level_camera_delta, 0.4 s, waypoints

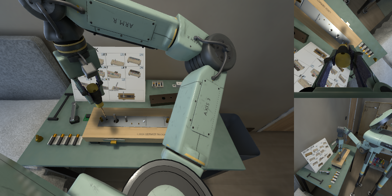R -173 277 269, 0 100 0, -75 0 -66, 31. Base. Head 22 48. Camera 536, 0 74 67, 100 0 0

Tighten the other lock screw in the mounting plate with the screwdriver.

R500502500500604500470 B500500500 E499500
